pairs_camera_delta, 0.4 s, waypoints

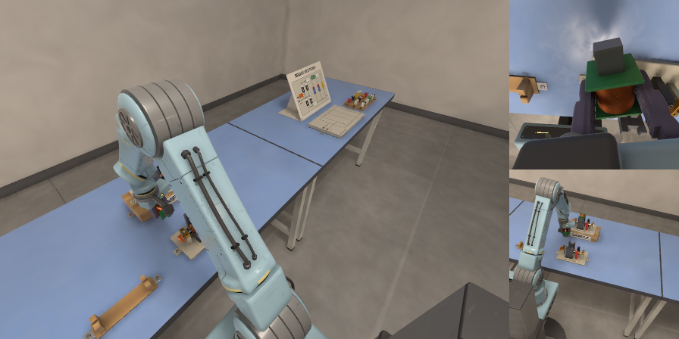R -319 143 718, 0 76 65, 37 -60 71, 36. Base. Camera 1458, 0 -76 -65

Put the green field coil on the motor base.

position x=+82 y=-18 z=-23 rotation rx=-0.4 ry=+11.8 rz=+9.6 grip=-9 | base forward=+0 left=+0 turn_left=+0.0
